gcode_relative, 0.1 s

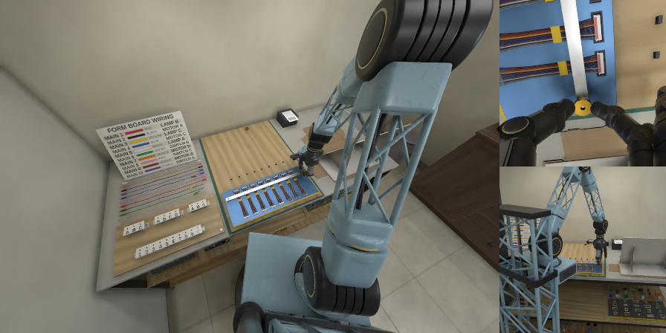R 586 -24 59, 1 0 -100, 95 31 1, 20, tips 0 -23 176, 30 106 171, 0 21 178, -30 99 175. Base. Head 7 54. Camera 13 212 829, 59 7 -81, 12 -99 0

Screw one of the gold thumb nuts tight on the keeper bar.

G91 G1 X0.7 Y-0.2 Z-0.2 A-0.4 B0.3 C-11.3 S5.4
